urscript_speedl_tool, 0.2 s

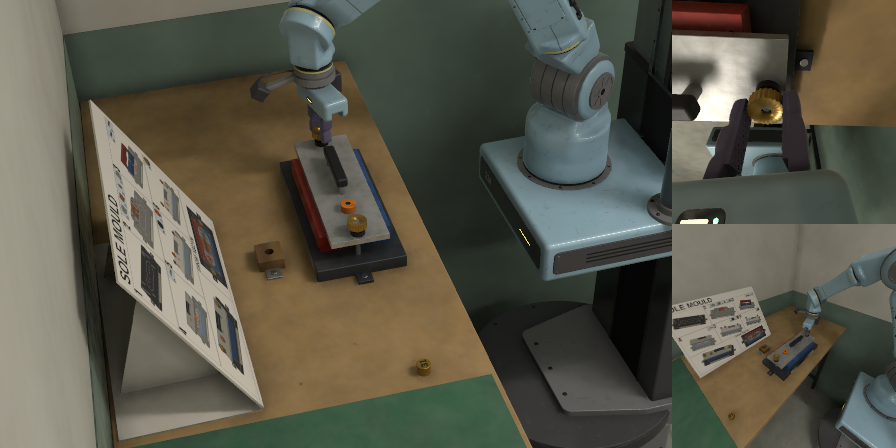R -78 1016 1569, -1 100 0, -47 0 88, 28. Base. Camera 1106, -3 62 79, 100 4 0

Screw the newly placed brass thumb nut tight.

speedl(in_tool([0.032, 0.003, 0.000, 0.02, 0.01, -1.87]), a=5)
rq_move(102)
set_base([0.000, 0.000, 0.00])
